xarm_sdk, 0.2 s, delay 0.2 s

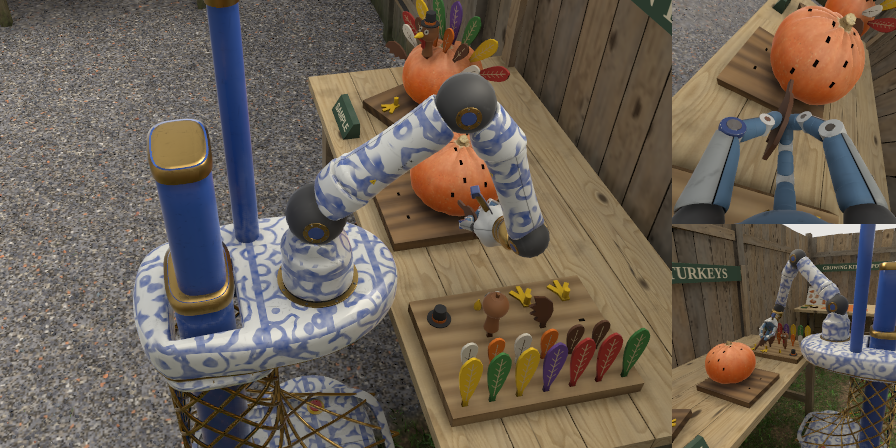R 437 114 168, -2 83 -55, 100 0 -3, 1, tips 0 -11 145, 5 6 143, -5 6 144. Base. Camera -123 -958 1230, 16 72 -68, 98 -22 0
arm.set_servo_cartesian([437.4, 113.7, 167.7, -176.7, -56.5, 87.1])
arm.set_gripper_position(8)
arm.move_thumb(0.0, -10.5, 145.2)
arm.move_index(5.4, 5.6, 143.5)
arm.move_middle(-5.2, 5.6, 143.8)
base.move(0.0, 0.0, 0.0)

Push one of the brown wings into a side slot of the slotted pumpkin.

arm.set_servo_cartesian([435.3, 120.7, 165.6, -176.3, -56.4, 86.9])
arm.set_gripper_position(73)
arm.move_thumb(0.0, 8.5, 133.2)
arm.move_index(-13.7, -8.4, 127.5)
arm.move_middle(14.9, -8.4, 127.6)
base.move(-0.2, 0.1, 0.0)
